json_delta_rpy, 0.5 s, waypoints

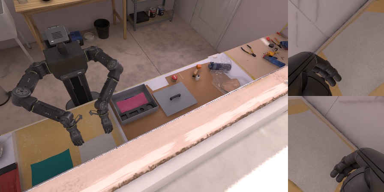R 654 -123 77, 0 3 -100, 100 1 0, 28, tips 13 19 104, 18 59 105, 4 60 105, -11 60 102, -23 62 92. L 661 54 78, -1 -3 -100, -100 9 0, 29, tips 13 -18 104, 17 -60 106, 4 -59 105, -11 -60 102, -23 -62 91. Base. Camera 1183 -21 1248, -46 33 -83, 49 87 7

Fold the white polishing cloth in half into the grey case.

{"right": {"position": {"x": 8.0, "y": -3.6, "z": -34.7}, "rotation": {"roll": 0.1, "pitch": -0.4, "yaw": 0.0}, "thumb": {"thumb_x": 0.0, "thumb_y": 0.1, "thumb_z": 0.0}, "index": {"index_x": 0.0, "index_y": -0.1, "index_z": 0.0}, "middle": {"middle_x": 0.0, "middle_y": 0.2, "middle_z": 0.0}, "ring": {"ring_x": 0.3, "ring_y": 0.3, "ring_z": 0.1}, "little": {"little_x": 0.0, "little_y": 0.1, "little_z": -0.3}}, "left": {"position": {"x": 8.6, "y": -3.7, "z": -34.3}, "rotation": {"roll": -0.3, "pitch": -0.6, "yaw": 0.0}, "grip": 0.35, "thumb": {"thumb_x": -0.1, "thumb_y": 0.2, "thumb_z": 0.0}, "index": {"index_x": 0.3, "index_y": -0.8, "index_z": 0.0}, "middle": {"middle_x": 0.0, "middle_y": 0.1, "middle_z": 0.0}, "ring": {"ring_x": -0.4, "ring_y": 0.3, "ring_z": 0.2}, "little": {"little_x": 0.1, "little_y": -0.1, "little_z": 0.0}}, "base": {"forward": 0.0, "left": -0.2, "turn_left": 0.0}}
